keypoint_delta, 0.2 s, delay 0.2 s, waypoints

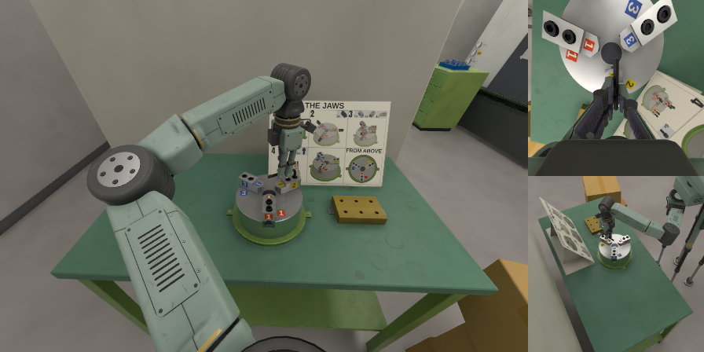R 58 359 474, 0 100 1, -37 0 93, 7. Base. Camera 527, 0 63 78, 100 0 0

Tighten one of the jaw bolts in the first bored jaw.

R500492500498500506502500494 B499499500
